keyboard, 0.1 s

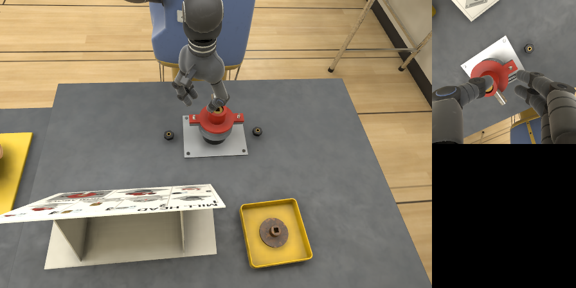R 3 587 479, 2 100 -1, -87 2 50, 39, tips 0 -31 176, 15 30 178, -15 31 178. Base. Camera 763, 6 86 51, 100 -7 0

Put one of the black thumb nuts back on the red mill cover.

> a18 f5 s2 e4 x25
